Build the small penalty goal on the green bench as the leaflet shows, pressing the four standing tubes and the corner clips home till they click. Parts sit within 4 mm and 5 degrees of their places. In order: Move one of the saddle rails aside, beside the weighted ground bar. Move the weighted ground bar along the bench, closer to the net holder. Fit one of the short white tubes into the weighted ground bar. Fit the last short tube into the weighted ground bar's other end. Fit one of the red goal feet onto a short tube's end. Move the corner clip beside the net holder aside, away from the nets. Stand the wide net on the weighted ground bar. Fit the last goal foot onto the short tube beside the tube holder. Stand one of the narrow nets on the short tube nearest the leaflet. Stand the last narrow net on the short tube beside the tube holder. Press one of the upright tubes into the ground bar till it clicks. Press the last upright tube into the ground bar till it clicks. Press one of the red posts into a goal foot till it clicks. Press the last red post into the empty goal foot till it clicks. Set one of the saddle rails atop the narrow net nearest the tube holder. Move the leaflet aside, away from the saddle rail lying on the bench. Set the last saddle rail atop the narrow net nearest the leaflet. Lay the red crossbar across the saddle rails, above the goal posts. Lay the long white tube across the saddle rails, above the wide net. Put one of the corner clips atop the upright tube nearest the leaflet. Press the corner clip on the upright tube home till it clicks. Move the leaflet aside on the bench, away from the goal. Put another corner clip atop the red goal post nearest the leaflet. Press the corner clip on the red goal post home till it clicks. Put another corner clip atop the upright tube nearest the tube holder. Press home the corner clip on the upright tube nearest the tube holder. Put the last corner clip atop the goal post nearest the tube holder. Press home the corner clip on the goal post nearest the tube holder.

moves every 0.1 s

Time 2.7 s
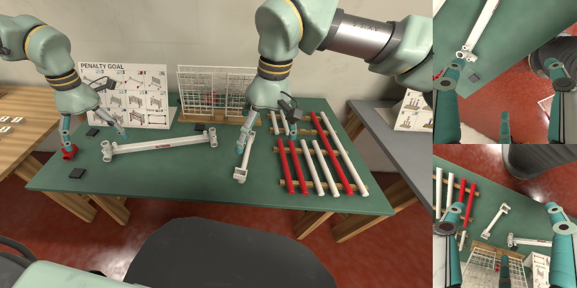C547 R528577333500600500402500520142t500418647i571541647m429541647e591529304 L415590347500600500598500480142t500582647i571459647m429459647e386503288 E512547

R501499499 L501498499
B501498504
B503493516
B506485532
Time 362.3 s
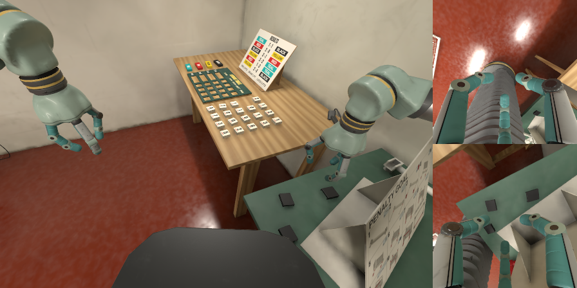C545 R580604329500600500582500443060t500462647i533519647m467519647e632546282 L423579328500600500519500598044t500530647i526485647m474485647e371531281 E502546

R500499498 E379491
E356489
E341488
E334488
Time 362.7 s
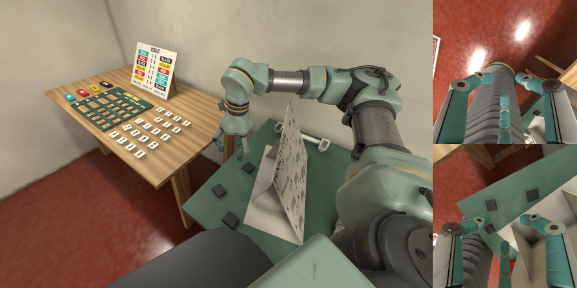C543 R516604355500600500600500495060t500462647i533519647m467519647e585547342 L383580272500600500465500594044t500530647i526485647m474485647e363532205 E470543

E335488
E344488
E361490
E386491
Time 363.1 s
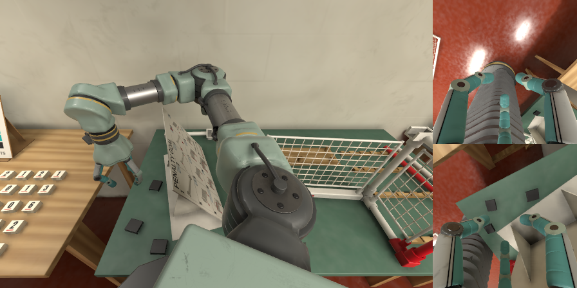C540 R427606331500600500577500564060t500462647i533519647m467519647e487548369 L385581181500600500411500546044t500530647i526485647m474485647e416533118 E428540

E417494
E451496
hold
hold
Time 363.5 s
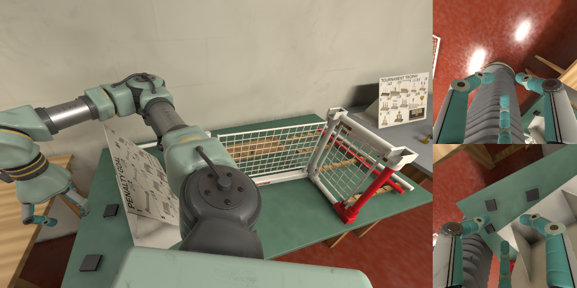C539 R406606312500600500561500579060t500462647i533519647m467519647e457549362 L399581156500600500403500525044t500530647i526485647m474485647e443533102 E415539

hold
hold
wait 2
R501491509500504500500t500504500i496498500m504497500
R501482521501510501500t500505500m505497500
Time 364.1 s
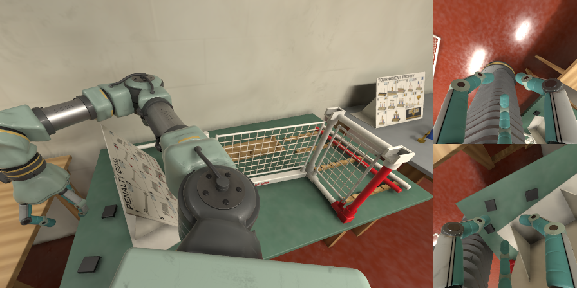C539 R406605313500600500563500578056t500464647i532518647m469518647e456549362 L399581156500600500403500524044t500530647i526485647m474485647e443533101 E415539

R502470536501517501500t500505500i495498500
R503462547502522502500t500501500i498499500
R503457554502525501500t500506499i493496498m507496498
R503456558503526501500t500502500i498499500m501499500
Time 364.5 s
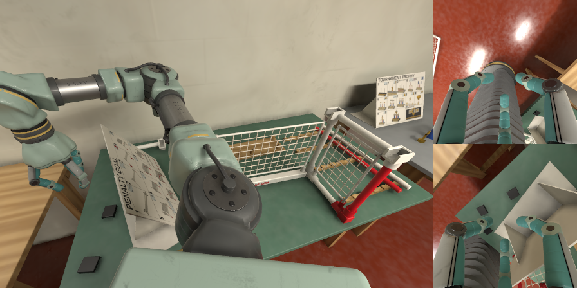C539 R406592330499600502581500559044t500469646i526515646m475515646e465544366 L399581156500600500403500524044t500530647i526485647m474485647e443533101 E415539

R503459560502527501500t500506499i493496498m507496498
R503463563503528502500t500499501i501501501m498501501
R503470567503528503500
R504477570503528503500
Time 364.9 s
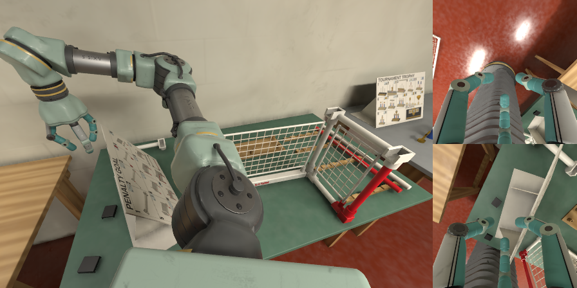C539 R407581350498600504595501533043t500470647i525515646m475514646e473540368 L399581156500600500403500524044t500530647i526485647m474485647e443533101 E415539

R504485572502528503500t500499500
R504491572502527503500
R504496573502527503500
R503498573503526503500
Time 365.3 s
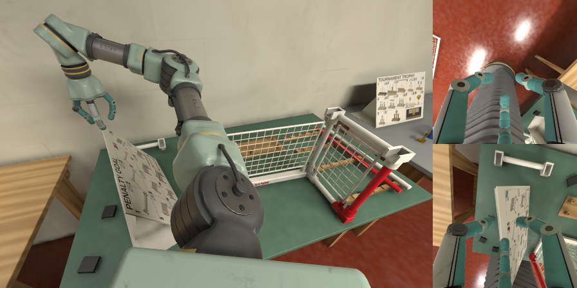C539 R408577375496600507600504499045t500469647i526515647m473515647e477539370 L399581156500600500403500524044t500530647i526485647m474485647e443533101 E415539

R503499573503527503500
R503501572503527503500
R503509570503529504500
R503518565503530504500
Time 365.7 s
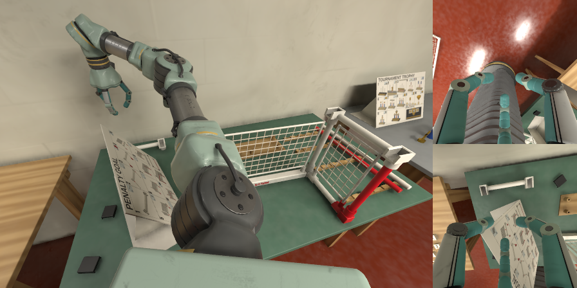C539 R409579404495599510592508462045t500469647i526516647m473515647e474539368 L399581156500600500403500524044t500530647i526485647m474485647e443533101 E415539

R502533555503531504500
R502545543503530505500
R501556529503529505500
R501560517502526505500
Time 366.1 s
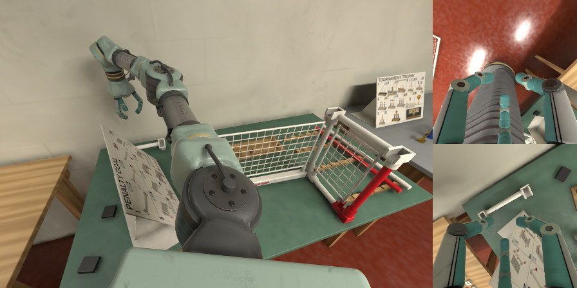C539 R409595419495599514572514432045t500469647i526516647m473515647e468545367 L399581155500600500403500524044t500530647i526485647m474485647e443533101 E415539

R500562509502525505500
R501563506502523506500
R501563505502523506500
R501561505501522505500
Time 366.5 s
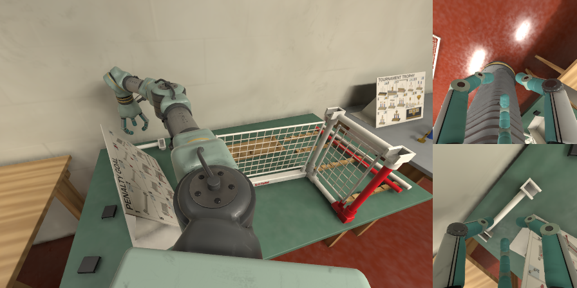C539 R409618422494598518549519415045t500469647i526516647m473515647e469557368 L399581155500600500403500524044t500530647i526485647m474485647e443533101 E415539

R501552504501520504500
R501541502501516503500
R501523501
R501510500500504502500
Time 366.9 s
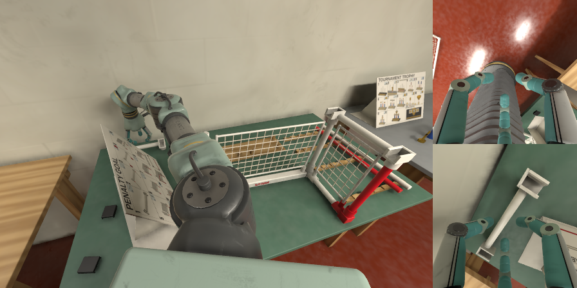C539 R409632423494598520532521408045t500469647i526516647m473515647e467564367 L399581155500600500403500524044t500530647i526485647m474485647e443533101 E415539

R501500499500501501500
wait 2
L501499499
hold
R500498498
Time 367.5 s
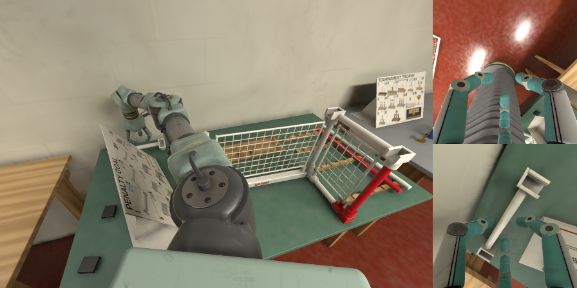C539 R409632423494598520532521407045t500469647i526516647m473515647e467565367 L399581155500600500403500524044t500530647i526485647m474485647e443533101 E415539

R500497497
hold
hold
hold
R502507499
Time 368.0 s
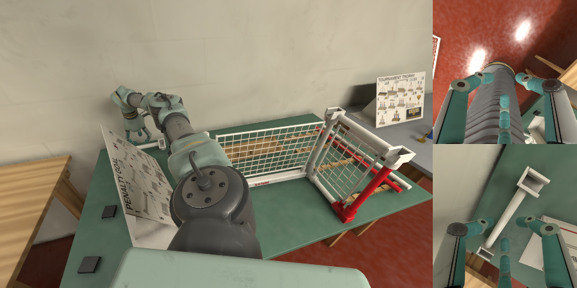C539 R409632423494598520532521407045t500469647i526516647m473515647e467565367 L399581155500600500403500524044t500530647i526485647m474485647e443533101 E415539

R502516499
R502524499
R502527500
R502525500
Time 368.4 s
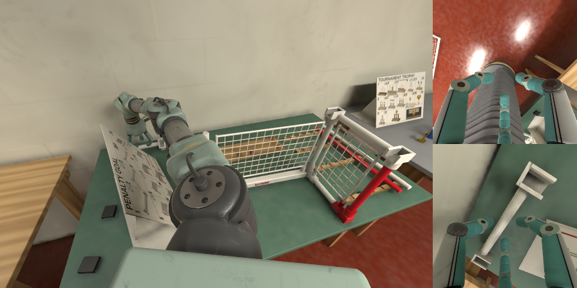C539 R409639423494598519532520407045t500469647i526516647m473515647e465569365 L399581155500600500403500524044t500530647i526485647m474485647e443533101 E415539

R501521499
R501512499
hold
hold
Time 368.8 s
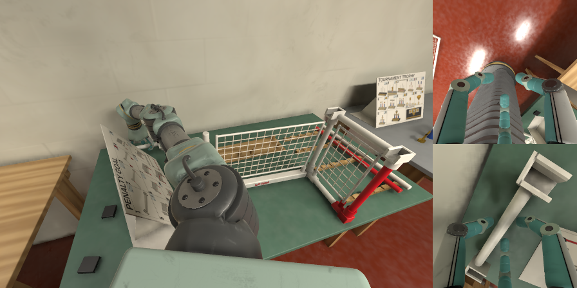C539 R409646423494598519532521407045t500469647i526516647m473515647e462572363 L399581155500600500403500524044t500530647i526485647m474485647e443533101 E415539

R502498498
hold
hold
hold
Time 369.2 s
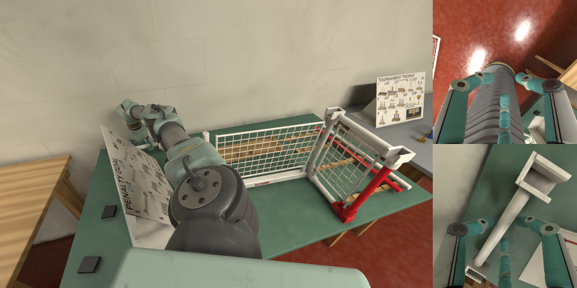C539 R409646423494598520532521407045t500469647i526516647m473515647e463572364 L399581155500600500403500524044t500530647i526485647m474485647e443533101 E415539

Rt500505500i497498500m504498500
Ri496497500m505497500
Rt500505500i496497500
Rt500505500i496497500m505497500
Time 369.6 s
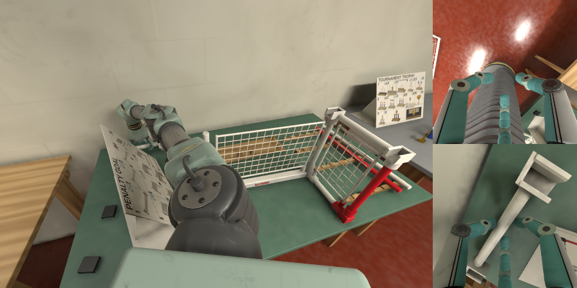C539 R409646423494598520532521407037t500474647i523513647m477513647e463572364 L399581155500600500403500524044t500530647i526485647m474485647e443533101 E415539

Rt500505500i496498500m505497500
Rt500506500i496498500m505497500
Rt500501500i495498500m505497500
Ri495497500m500500499
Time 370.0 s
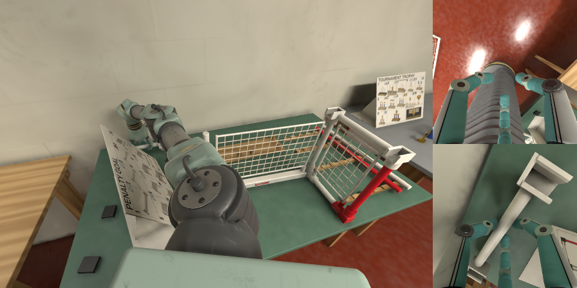C539 R409646423494598520532521407029t500477648i519512647m481511648e463572364 L399581155500600500403500524044t500530647i526485647m474485647e443533101 E415539

Ri495497500
Ri495496499m499500499
Ri494496499
Rt500505498i496496498m504497499
Rt500511496i490493495m510494496
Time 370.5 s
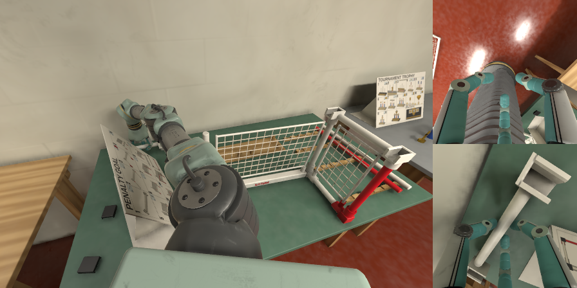C539 R410646423494598520532521407026t500476647i515510647m482511646e463572364 L399581155500600500403500524044t500530647i526485647m474485647e443533101 E415539

Rt500516493i486490490m515491492
Ri485489490
Rt500516493i488488492m509491494
Rt500515494i492488495m505491497
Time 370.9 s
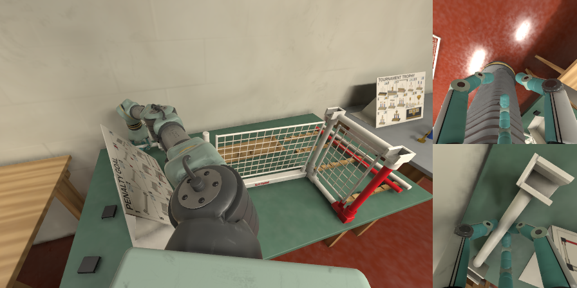C539 R409646423494598520532521407016t500478647i509509644m490509643e463572364 L399581155500600500403500524044t500530647i526485647m474485647e443533101 E415539

Ri494488495
hold
Ri494487494m504491496
R501496499
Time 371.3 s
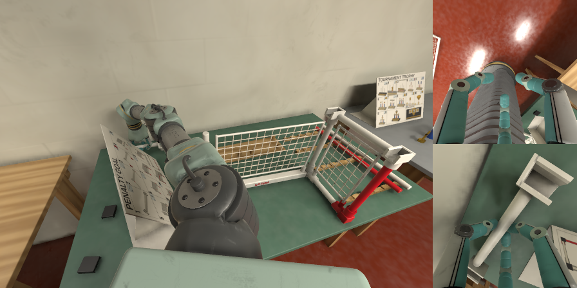C539 R409646423494598520532521407016t500477647i509509645m489508644e463572364 L399581156500600500403500524044t500530647i526485647m474485647e443533101 E415539

R501487499t500516493i495486494m504490496
R501475499
R501457498m503491497
R501443498
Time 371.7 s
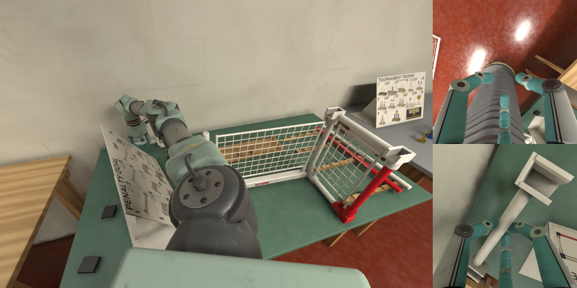C539 R409639423494598520532521407016t500477647i509508645m489508644e465568365 L399581155500600500403500524044t500530647i526485647m474485647e443533101 E415539

R502433498i496486495m502491497
R502430498
R501430498
R501433498
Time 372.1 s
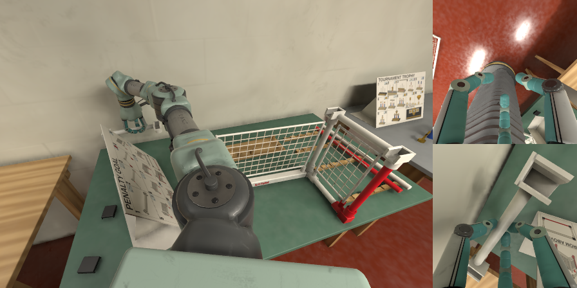C539 R409616423493598520532521407016t500477647i509508645m489508644e469557368 L399581155500600500403500524044t500530647i526485647m474485647e443533101 E415539

R501443499t500517492i497486495m501490497
R501455498
R501473498
hold
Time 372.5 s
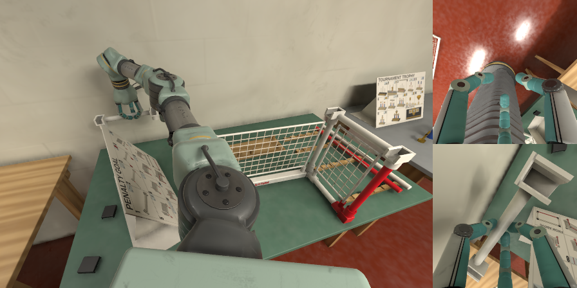C539 R409599423493598519532521407017t500476647i509507645m489507644e468549368 L399581155500600500403500524044t500530647i526485647m474485647e443533101 E415539

R501496499t500518492i497487496m500490498
hold
hold
hold
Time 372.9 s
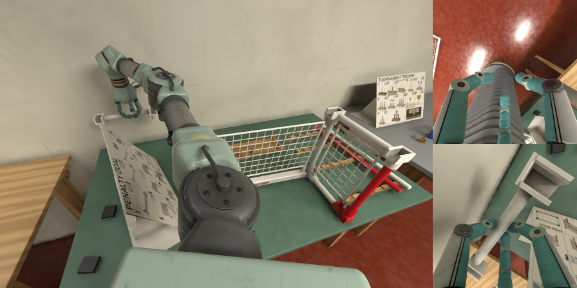C539 R409599423494598520532521407017t500476647i509507645m488507644e468549367 L399581155500600500403500524044t500530647i526485647m474485647e443533101 E415539

B497507500
B493517500
B491523500
R503492493501500501500 B493518500
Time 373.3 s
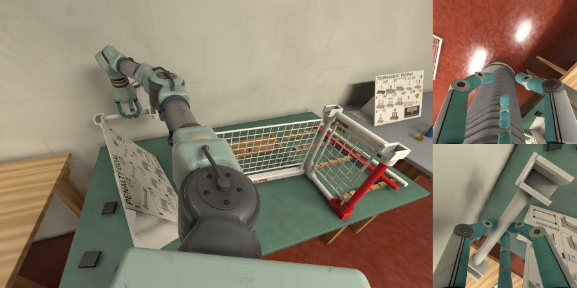C539 R410600422494598519532520407017t500476647i509507645m488507645e469549364 L400581155500600499403500524044t500530647i526485647m474485647e445533097 E415539

B494506496
B489495483
B479487466
B469481449
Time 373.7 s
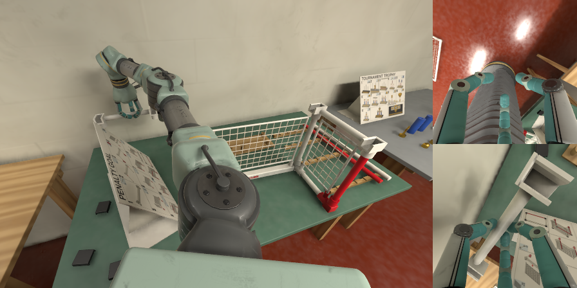C538 R410599424494598520532521408017t500476647i509507645m488507645e470549369 L400582157501600500403501524044t500530647i526485647m474485647e445533103 E415539

B461477439
Rt500519491 B456477433
B456478434
B461480440
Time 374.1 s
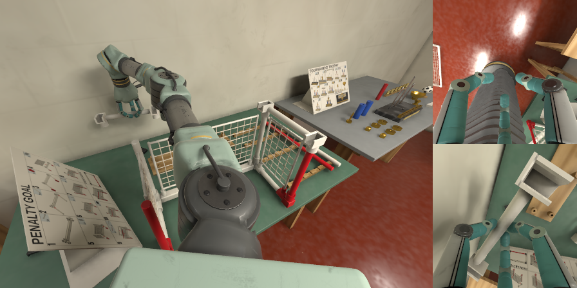C539 R410599423493598520531521407017t500476647i509507645m488507645e468549367 L400580155500600500403500524044t500530647i526485647m474485647e443533100 E415539

B470483452
B480488467
B491494484
B494494487
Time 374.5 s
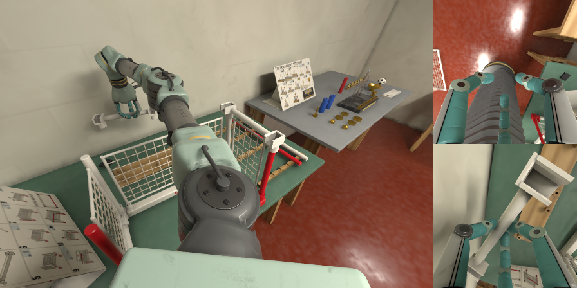C539 R408599423493598519531521407017t500476647i509507645m488507645e466549366 L398581155500600500403500524044t500530647i526485647m474485647e441533100 E415539

B489486475
B479476457
B471468444
B467464436
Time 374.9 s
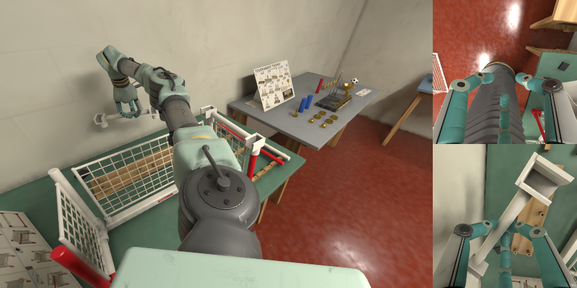C538 R411598424494598520532521408017t500476647i509507645m488507645e471549370 L401582156501600501403500524044t500530647i526485647m474485647e446533103 E415539

B466463434
B469466438
B474471449
B482480464
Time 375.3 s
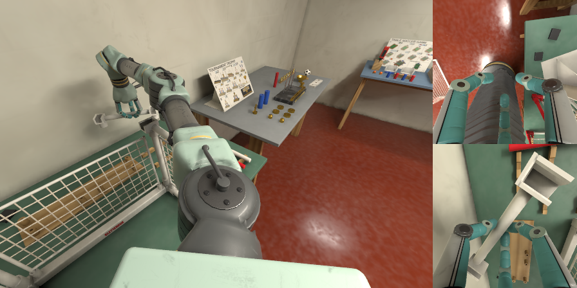C539 R409599423493598519531520407017t500476647i509507645m488507645e471549367 L399580155500600499403500524044t500530647i526485647m474485647e442533101 E415539

B491490482
hold
hold
hold
